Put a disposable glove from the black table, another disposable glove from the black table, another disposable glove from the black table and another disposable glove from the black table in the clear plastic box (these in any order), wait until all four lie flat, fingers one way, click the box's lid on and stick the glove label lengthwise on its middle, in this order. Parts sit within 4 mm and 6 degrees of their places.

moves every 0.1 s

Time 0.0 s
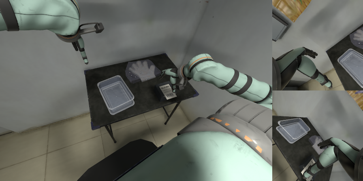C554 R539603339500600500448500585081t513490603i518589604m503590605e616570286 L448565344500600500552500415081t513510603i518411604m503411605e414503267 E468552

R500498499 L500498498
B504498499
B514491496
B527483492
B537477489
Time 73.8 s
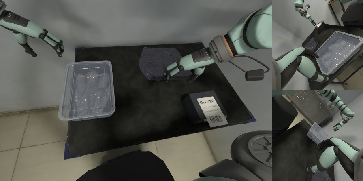C560 R539566305500600507400500501060t513503604i518576605m503576606e618502261 L435564321500600500401500483060t512497604i518424605m504424605e385526253 E480544

R493503521515494502500e498506515
R490502525519493502500e499510517
R487501528522492504500e500513518
R485499531525490506500e501515519
R483495532529489507500e502518519
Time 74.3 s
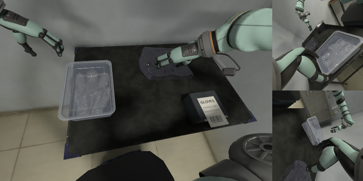C560 R533567321490590541401496485060t513503604i518576605m503576606e618507269 L435564321500600500401500483060t512497604i518424605m504424605e385526253 E480544

R481490532532489509500e503522518
R480485530535488511500e503527516
R481479527538488513500e505530513 L500499499
R485473523540489514500e505533509
R492469517542490515500e508536504
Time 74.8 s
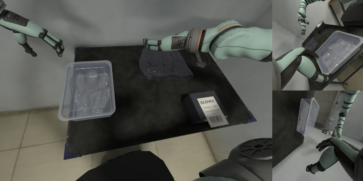C560 R521557339462541582409495460060t513503604i518576605m503576606e620521277 L435564321500600500401500483060t512497604i518424605m504424605e385526252 E480544

R500467509544491515500e511540499
R509467501546492514500e511543494
R518468493547494512500e512543488
R527473484547496510500e512539481
R534481476548497507500e512535475
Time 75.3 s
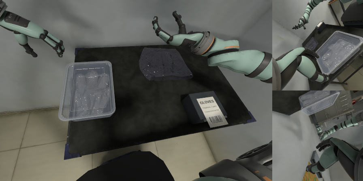C559 R525540340449466579414512450060t513503604i518576605m503576606e626541271 L435565321500600500401500483060t512497604i518424605m504424605e385526253 E480544

R538490470547498503500e511531471
R541499464545499498500e510527465
R542509461543500494500
R542518459540499489500
R542527459535498484500
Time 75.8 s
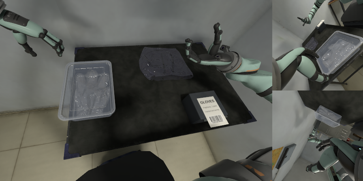C560 R550540318441422520420555478060t513503604i518576605m503576606e632553249 L435564321500600500401500483060t512497604i518424605m504424605e385526253 E480544

R542532460530498480500
R543535461524498478500e501501458
R544535462518497476500e499498460
R544533464512497475500e498493463
R543529465508497476500e496491465
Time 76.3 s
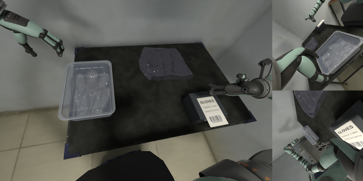C559 R573561297412453491452588504060t513503604i518576605m503576606e632553224 L435565322500600500401500483060t512497604i518424605m504424605e385526253 E480544

R542525465504498477500e495489468
R539520468500498479500e495488474
R536512470499499481500e495485477
R531509472498500484500e495487482
R525505476497500487500e495489485
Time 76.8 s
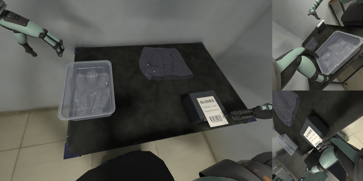C560 R594572279401489491488599504060t513503604i518576605m503576606e628546208 L435564322500600500401500483060t512497604i518424605m504424605e385526253 E480544

R519503481497500490500e496492489
R513501487497500493500e498494494
R507499493498499496500e500496498
hold
hold
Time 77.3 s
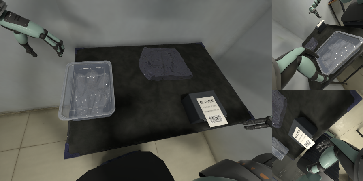C559 R600574274400500491500600500060t513503604i518576605m503576606e627543204 L435565322500600500401500483060t512497604i518424605m504424605e385526253 E480544

hold
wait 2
R499498499
hold
hold
R493508497t500504500i500498500m500498499e498515499
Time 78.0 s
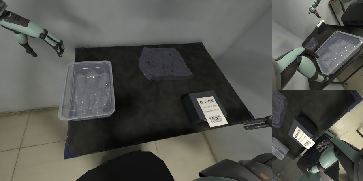C559 R600575274400500491500600500060t513503604i518576605m503576606e627543205 L435565322500600500401500483060t512497604i518424605m504424605e385526253 E480544

R487519495t500509500i500492500m500492499e495527496
R483526494t500513500i500488500m500488500e493527493
R481529494501501499500t500512500i500488500m500488500
R482526494t500503500i500499500m500499500
R485521494500500499500t500504500i500498500m500499500
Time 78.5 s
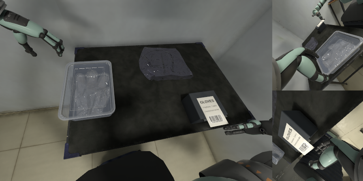C560 R590590271400500491500600500037t513515604i518565606m503565605e623556201 L435564322500600500401500483060t512497604i518424605m504424605e385526253 E480544

R492511496t500502500i500497500m500497500
Rt500501500i500497500m500498500
R500499499t500503500i500496500m500497500
Rt500501500i500499500m500499500
Rt500504499i500497499
Rt499500500i499500500m500499500
R497498501t500504500i500495500m500495500
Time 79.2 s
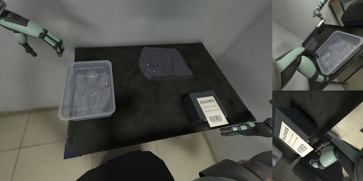C560 R589592271400500491500600500029t513519604i518560605m504561605e622557200 L435564322500600500401500483060t512497604i518424605m504424605e385526253 E480544

R494498505
R491498508t500504500i500495500m500495500
R490499508t500504500i500495500m500495500
R490499508t500504500i500495500m500495500
R491498507i500495500m500495500
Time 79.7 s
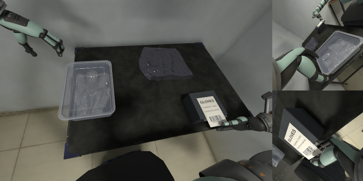C560 R584592275400500491500600500015t513525604i518552605m504553605e623561204 L435564322500600500401500483060t512497604i518424605m504424605e385526253 E480544

R493498505t500503500i500494500m500495500
Rt500504500i500494500m500495500
Rt500504500i500494500m500495500
Rt500504500i500494500m500495500
Rt500504500m500495500
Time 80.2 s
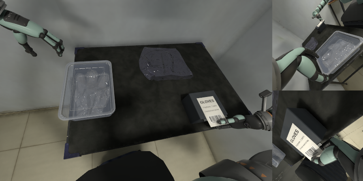C560 R583591276400500491500600500003t513530604i518544606m504546606e623562205 L435564322500600500401500483060t512497604i518424605m504424605e385526253 E480544

Rt500504500m500495500
Rt500504500
Rt500501500i500497499m500499500
Rt500505498i499494498m500499499
hold
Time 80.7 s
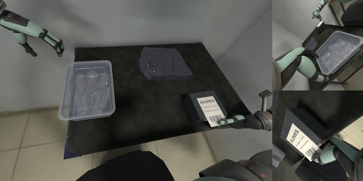C560 R583592276400500491500600500000t513532604i518543606m504542605e623562205 L435564322500600500401500483060t512497604i518424605m504424605e385526253 E480544

Rt500506498i499493498m500498499
hold
hold
R500490499 Lt500494500i500506500m500506500
R500480499 Lt500488500i500512500m500511500
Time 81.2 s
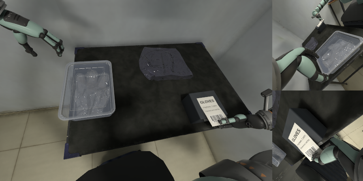C560 R583590276400500491500600500000t513532604i518542605m504541605e624561205 L435564322500600500401500483059t512496604i518425605m504425605e385526253 E480544

R499476499e503497502 Lt500488500i500512500m500512500
R499473499 Lt500495500i500503500m500501500
R499469499 Lt500501500i500501500m500501500
R497466500 Lt500501500i500501500
R489471503 Lt501493499i500507499m500505499
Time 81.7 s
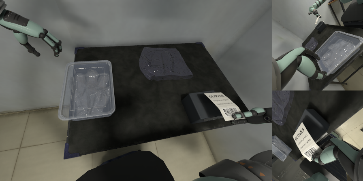C560 R582573277400501491501600500000t513532604i518541605m503542605e625557205 L435564322500600500401500483041t513488605i518435605m504434605e385526253 E480544

R478478507 Lt500498500i500502500m500502500
R464485512 Lt500496500i500502500
R454492516 Lt500490499i500506500m500503500
R450495517 Lt500498500i500501500m500501500
R449495517i500496499m500497499e502522547 Lt500502500i500498500m500501500
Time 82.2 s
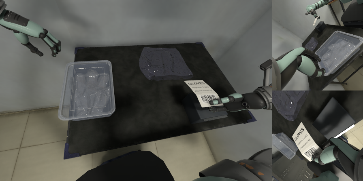C560 R559568285400501491501600500000t513532604i518541605m503542605e628566220 L435564322500600500401500483028t513479604i518441605m504438605e385526253 E480544

R450494518
R452494517
R459495514
R470496510
R484497504
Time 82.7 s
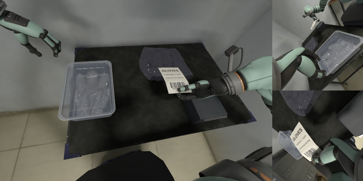C560 R538566293400500491501600500000t513531604i518540605m503541605e628570246 L435565321500600500401500483034t513484604i518438605m504437605e385526253 E480544

hold
R500499499
hold
hold
Re504490501
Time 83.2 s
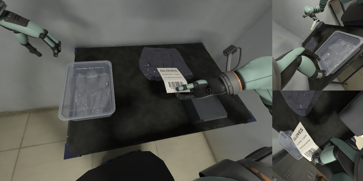C560 R537566294400500491500600500000t513531604i518540605m503541605e627571247 L435565321500600500401500483034t513484604i518437605m504437605e385526253 E480544

Re508480499
Re506482499
hold
hold
Rt501506498i499498499m501497497
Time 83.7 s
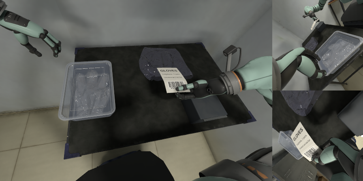C560 R537566294400500491500600500000t513531604i518540605m503541605e630565246 L435565322500600500401500483034t513484604i518437605m504437605e385526253 E480544

hold
hold
R487499500498500499500
R473499502495499499500
R460499505492499498500
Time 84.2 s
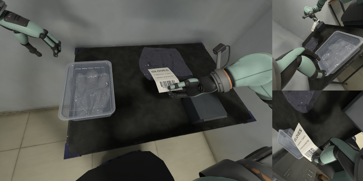C559 R529566295401501490501600494000t513531604i518540605m504541604e629563254 L435565322500600500401500483034t513484604i518437605m504437605e385526253 E480544

R451499506491499498500
R448499506490499498500
R448499506490500497500e465489567
R449499506490500497500e456508561
R448499506490500497500e449518555
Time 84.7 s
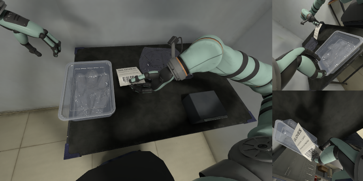C560 R500567299401503488506597475000t513531604i518540605m504541604e614556289 L435564321500600500401500483034t513484604i518437605m504437605e385526253 E480544

R447499505490500497500t501507498m500498500
R447499505490499497500
R452501503492499497500
R458503501494500498500
R467506499496500499500
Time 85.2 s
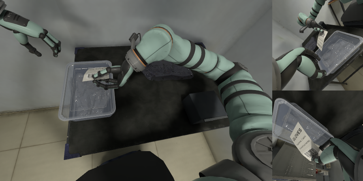C560 R474568301401506485511591460000t513531604i518540605m504541605e586564309 L435564321500600500401500483034t513484604i518437605m504437605e385526252 E480544

R475509496
R479511495
R482510496
R490506498500501500500
R497501498
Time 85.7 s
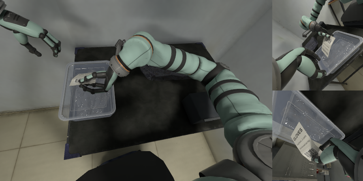C560 R465574300401506486511591459000t513531604i518540605m504541605e575568311 L435564321500600500401500483034t513484604i518437605m504437605e385526252 E480544

hold
hold
hold
hold
R501499500
R502499500
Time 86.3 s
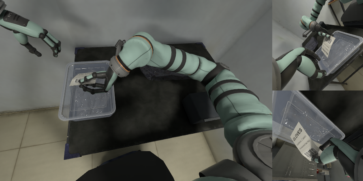C560 R465574300401506486511591459000t513531604i518540605m504541605e575568311 L435564321500600500401500483034t513484604i518437605m504437605e385526252 E480544

Rt502508498
hold
hold
R500504501500500502500 L511503499500501500500
R499510502500500503500 L522509499
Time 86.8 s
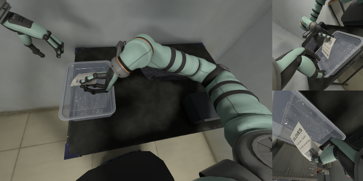C560 R465575301401504486510591459000t513531605i518540605m504541605e576569311 L439566321500600500401500484034t513484604i518437605m504437605e386526253 E480544

R500511502 L533516500500502500500
R500510501500500502500 L541519500501503500500
R500509500 L543520499501503500500
R500508499 L539520499500503499500e516509517
R500504498 L525520499e512510513
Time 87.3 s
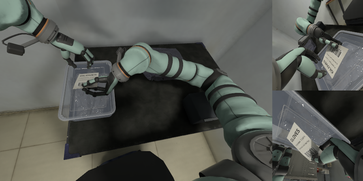C560 R465581301401502486507591459000t513531605i518540605m504541605e577573308 L459578321500600500401500489034t513484604i518437605m504437605e392531262 E480544

L511519499
R500499499 L503519499501500500500
L500517499
L500513499
L500510499
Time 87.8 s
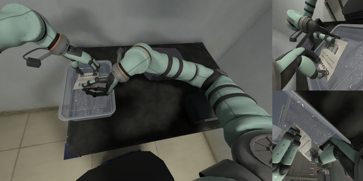C560 R465581301401502486507591459000t513531605i518540605m504541605e577573308 L461587321500600500401500489034t513484604i518437605m504437605e394537263 E480544

hold
L500500498
hold
hold
R501498498
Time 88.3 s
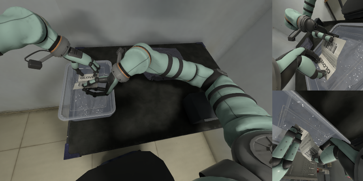C560 R465581301401502486507591459000t513532605i518541605m504541605e577573308 L461588321500600500401500489034t513484604i518438605m504437605e394538263 E480544

R502498497
hold
hold
hold
L500500499
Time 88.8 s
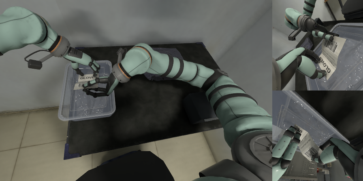C560 R465581301401502486507591459000t513532605i518541605m504541605e577573308 L461588321500600500401500489034t513484604i518438605m504437605e394538263 E480544

L500502499
L500502499
L500502499
hold
L500502499
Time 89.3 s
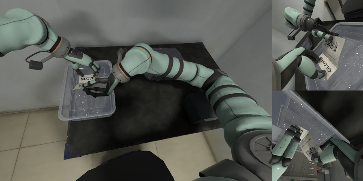C560 R465581301401502486508591459000t514532605i518542605m504540605e577573308 L461589321500600500401500489034t513484604i518438605m504437605e394538263 E480544

hold
hold
R500497500t500503499i500498499m500499499
R500496501t499500500i500501500m500500501 Lt499501501
R500495501t500499500m500501500 Li500500501
